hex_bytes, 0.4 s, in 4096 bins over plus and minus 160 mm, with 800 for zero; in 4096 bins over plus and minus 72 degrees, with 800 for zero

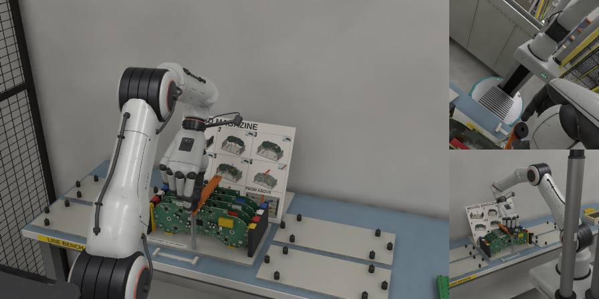R -95 758 1173, 0 100 0, -30 0 -95, 24, tips 20 35 177, 21 98 178, 9 62 94, -14 59 83, -32 58 75. Base. Camera 920, -1 45 89, 100 1 0

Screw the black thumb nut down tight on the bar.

7FF7FB802800800336D438018177FD8008008007FE7EF84B8027F783C80E7DD835800800800
